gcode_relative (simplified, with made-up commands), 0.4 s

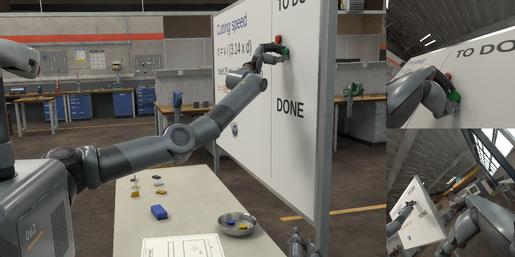R 498 -107 1228, -1 99 -11, 91 6 42, 96, tips 17 -13 122, 29 106 123, 6 107 125, -18 107 121. L 739 658 1550, 98 19 3, 17 -74 -65, 22, tips 16 -22 123, 25 -63 125, 6 -58 124, -13 -41 58. Camera 384 -587 1523, 2 98 -18, 100 -3 -4

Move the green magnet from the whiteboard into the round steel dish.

T2 G91 G1 X0.6 Y-0.8 Z0.4 A0.0 B0.0 C0.0 S6.5
T2 M100 (thumb) 0.9 -5.9 -4.2
T2 M100 (index) 0.0 2.4 -2.0
T2 M100 (middle) 0.0 3.0 -1.6
T2 M100 (ring) -0.2 -1.0 -1.0
